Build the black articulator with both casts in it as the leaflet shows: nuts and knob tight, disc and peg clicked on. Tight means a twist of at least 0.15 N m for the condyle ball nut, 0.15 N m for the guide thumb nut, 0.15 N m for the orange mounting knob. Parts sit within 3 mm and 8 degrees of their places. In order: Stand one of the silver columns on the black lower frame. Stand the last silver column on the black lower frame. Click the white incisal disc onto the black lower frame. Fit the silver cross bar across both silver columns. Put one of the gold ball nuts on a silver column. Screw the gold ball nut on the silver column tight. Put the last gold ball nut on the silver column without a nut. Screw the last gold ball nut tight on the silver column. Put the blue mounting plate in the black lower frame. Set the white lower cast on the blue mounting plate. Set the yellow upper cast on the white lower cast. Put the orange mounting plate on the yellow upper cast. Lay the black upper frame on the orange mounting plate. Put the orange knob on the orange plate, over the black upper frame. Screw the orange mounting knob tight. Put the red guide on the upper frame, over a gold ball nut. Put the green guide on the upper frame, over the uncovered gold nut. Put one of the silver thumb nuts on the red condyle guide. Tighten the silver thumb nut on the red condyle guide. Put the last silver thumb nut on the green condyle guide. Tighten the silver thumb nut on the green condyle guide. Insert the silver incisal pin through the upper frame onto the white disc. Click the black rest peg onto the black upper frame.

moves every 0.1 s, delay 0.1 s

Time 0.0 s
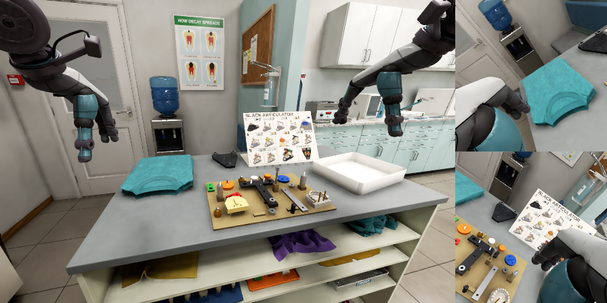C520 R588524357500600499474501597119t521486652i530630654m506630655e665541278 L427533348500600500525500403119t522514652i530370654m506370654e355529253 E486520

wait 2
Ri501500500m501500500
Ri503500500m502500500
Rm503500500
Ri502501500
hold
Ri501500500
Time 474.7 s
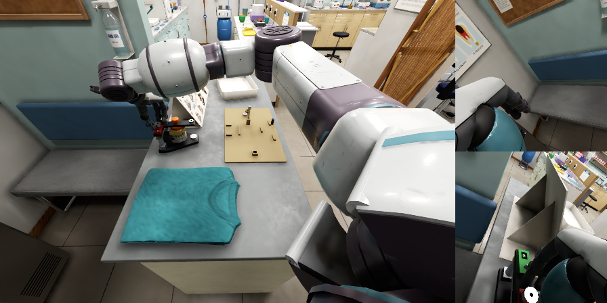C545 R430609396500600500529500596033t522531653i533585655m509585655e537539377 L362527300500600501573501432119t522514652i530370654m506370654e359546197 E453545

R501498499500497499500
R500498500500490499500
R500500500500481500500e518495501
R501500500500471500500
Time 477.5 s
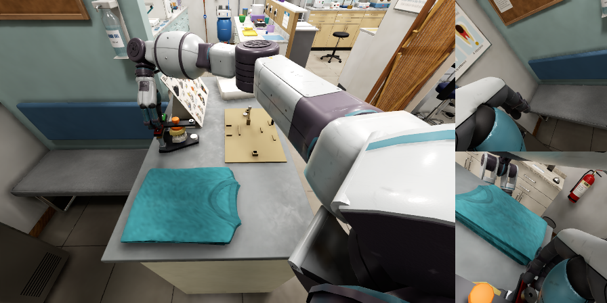C545 R430609397499600500505500400033t522531653i533584655m509584655e523546374 L362528300500600501573500432119t522514652i530370654m506370654e360546197 E453545

hold
R500500500500500499500
hold
R500502500
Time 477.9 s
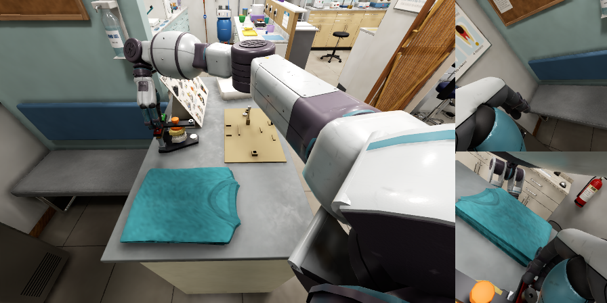C545 R430609397500600500509500400033t522531653i533584655m509584655e521546374 L362528300500600501573501432119t522514652i530370654m506370654e359546196 E453545

R500503500t500501500i500497500m500498500
Rt500505500i500494500m500494500
Ri500494500
Rt500504500i500494500m500494500
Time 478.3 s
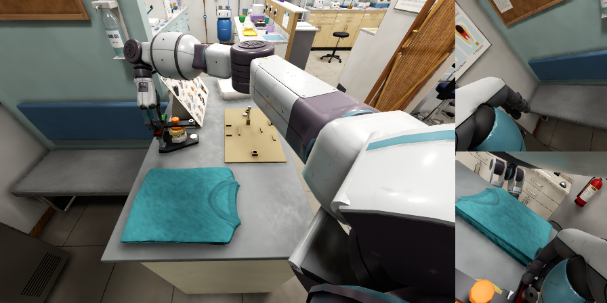C545 R430609397501600500509500400029t522533653i533581655m509582655e520546374 L362528300500600501573501432119t522514652i530370654m506370654e359546197 E453545

Rt500504500i500494500m500494500
Ri500494499m500499499
Rt499504500i500493499
Rt500503499i500498499m500497499
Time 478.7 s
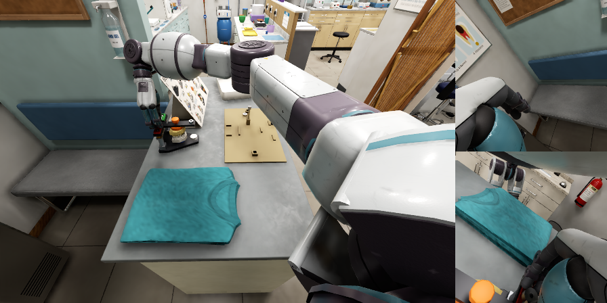C545 R430609397501600500509500400018t522537653i534574655m509577655e520546374 L362528300500600501573501432119t522514652i530370654m506370654e359546197 E453545

Rt500509497i499495498m500493498
Rt501510497m500492498
R500500500500502500500t501511497i499494498
R500500500500511500500t501512497
